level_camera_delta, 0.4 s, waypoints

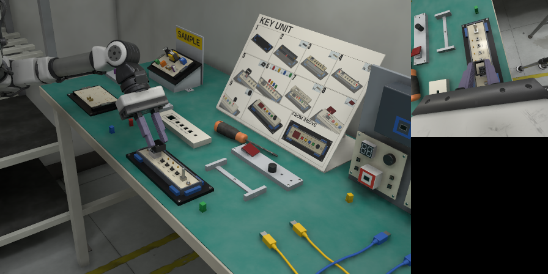R -104 538 933, 39 74 -55, -81 0 -59, 25. Base. Camera 602, 1 49 87, 100 -2 0

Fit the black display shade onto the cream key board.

R496503500500501500494
